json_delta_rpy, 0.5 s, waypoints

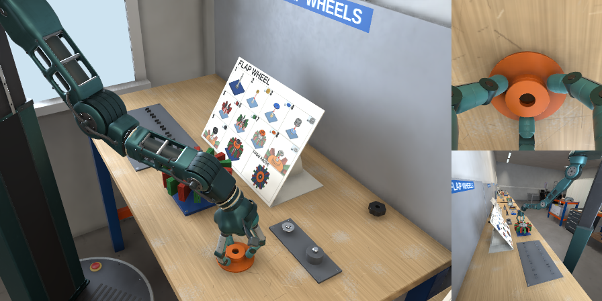R 603 -17 15, 0 0 -100, -97 -24 0, 48, tips 0 -31 152, 29 16 152, -29 17 152. Base. Camera 833 -650 765, -31 77 -56, 93 37 0

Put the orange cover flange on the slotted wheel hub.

{"arm": {"position": {"x": -0.3, "y": 0.1, "z": -0.2}, "grip": 0.17, "thumb": {"thumb_x": 0.0, "thumb_y": 13.3, "thumb_z": -4.0}, "index": {"index_x": -13.8, "index_y": -8.3, "index_z": -4.5}, "middle": {"middle_x": 13.9, "middle_y": -8.2, "middle_z": -4.6}}, "base": {"forward": 0.1, "left": -0.1, "turn_left": 0.0}}
